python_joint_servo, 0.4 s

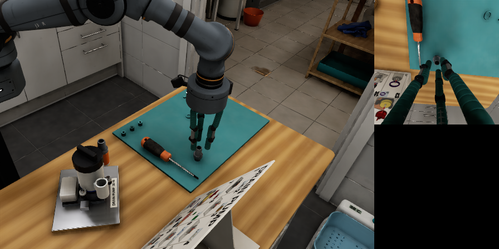R joints -56 16 64 54 -21 74 -31, 529 450 78, 0 0 -100, -77 64 0, 29. Torso joints 774. Base. Camera 878 -61 672, -47 59 -65, 74 67 8
arm.servo_j([-0.982, 0.284, 1.109, 0.935, -0.360, 1.287, -0.542])
arm.gripper.move(0.029)
torso.move(0.774)
base.move(0.000, 0.000, 0.000)

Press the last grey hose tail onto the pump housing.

arm.servo_j([-0.990, 0.291, 1.156, 0.943, -0.337, 1.221, -0.518])
